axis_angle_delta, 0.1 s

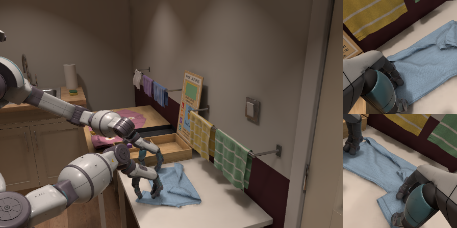R 720 -124 825, 0 9 -100, 99 13 1, 35, tips 21 30 154, 30 86 155, 6 86 155. L 754 93 826, 3 -8 -100, -100 -6 -2, 34, tips 21 -31 153, 30 -85 155, 6 -85 154. Base. Camera 693 -1215 1543, 12 94 -31, 99 -13 -1

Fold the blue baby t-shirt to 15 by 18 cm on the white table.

right position: 0.0 0.0 -0.2; gripper: 3.5; thumb: 0.0 0.0 0.0; index: 0.0 0.1 0.0; middle: 0.0 0.0 0.0
left position: 0.0 0.0 -0.2; gripper: 3.4; thumb: 0.0 0.0 0.0; index: 0.0 0.0 0.0; middle: 0.0 0.1 0.0
base: 0.0 0.0 0.0
